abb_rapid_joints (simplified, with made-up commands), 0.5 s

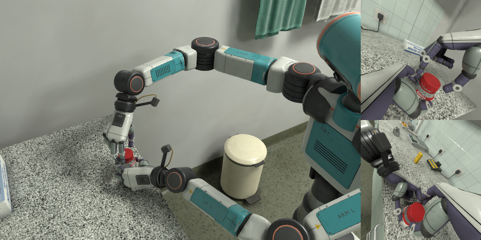R joints 90 67 -82 87 104 -60 -27, 578 -345 986, 0 0 -100, 73 68 0, 56, tips 15 12 122, 24 83 123, 6 83 123, -9 31 78, -18 32 69. L joints 66 -6 -78 67 19 -26 116, 580 -339 937, -3 -91 -41, -100 3 0, 48, tips 16 -16 122, 24 -78 123, 5 -78 123, -8 -29 65, -17 -31 57. Torso joints 371. Camera 741 352 1717, -35 -67 -65, -89 46 -1
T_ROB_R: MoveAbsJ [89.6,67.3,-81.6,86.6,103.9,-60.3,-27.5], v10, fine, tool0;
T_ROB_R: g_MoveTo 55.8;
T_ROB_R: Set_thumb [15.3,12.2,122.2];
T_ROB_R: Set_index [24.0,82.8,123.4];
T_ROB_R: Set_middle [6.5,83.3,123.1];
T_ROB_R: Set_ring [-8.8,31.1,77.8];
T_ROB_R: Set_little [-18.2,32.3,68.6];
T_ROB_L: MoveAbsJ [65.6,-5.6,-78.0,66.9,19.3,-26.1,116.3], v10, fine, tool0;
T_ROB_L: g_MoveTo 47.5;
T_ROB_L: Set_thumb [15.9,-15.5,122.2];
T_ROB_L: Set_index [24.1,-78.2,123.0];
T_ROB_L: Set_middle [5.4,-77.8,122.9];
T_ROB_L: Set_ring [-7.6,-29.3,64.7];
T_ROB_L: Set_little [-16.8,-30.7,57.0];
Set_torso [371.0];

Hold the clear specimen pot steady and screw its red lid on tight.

T_ROB_R: MoveAbsJ [88.6,51.8,-77.5,57.6,119.8,-92.0,-84.6], v300, fine, tool0;
T_ROB_R: g_MoveTo 56.1;
T_ROB_R: Set_middle [6.5,83.5,123.1];
T_ROB_R: Set_ring [-8.7,31.3,78.1];
T_ROB_R: Set_little [-18.2,32.3,70.6];
T_ROB_L: MoveAbsJ [65.4,-5.7,-78.0,66.9,19.2,-26.2,116.3], v10, fine, tool0;
T_ROB_L: g_MoveTo 32.9;
T_ROB_L: Set_thumb [18.6,-54.1,107.9];
T_ROB_L: Set_index [21.8,-57.1,119.7];
T_ROB_L: Set_middle [5.1,-54.0,114.9];
T_ROB_L: Set_ring [-8.1,-29.7,63.0];
T_ROB_L: Set_little [-16.1,-30.7,58.7];
Set_torso [372.1];
